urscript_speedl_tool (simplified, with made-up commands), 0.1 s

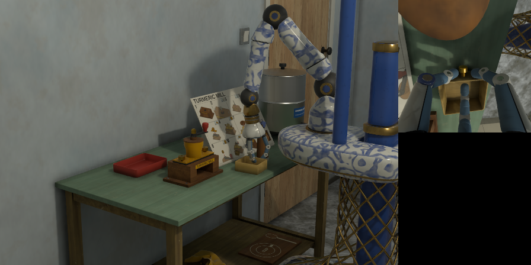R 232 711 2251, 14 99 -2, 48 -8 -88, 29, tips 0 -22 146, 19 12 147, -20 12 147. Base. Camera 750, 0 26 97, 100 0 0

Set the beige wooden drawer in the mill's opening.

speedl(in_tool([0.000, 0.000, 0.000, 0.00, 0.00, 0.00]), a=5)
rq_move(209)
set_thumb([0.000, 0.015, 0.000])
set_index([-0.027, -0.022, -0.005])
set_middle([0.029, -0.019, 0.000])
set_base([0.000, 0.000, 0.00])
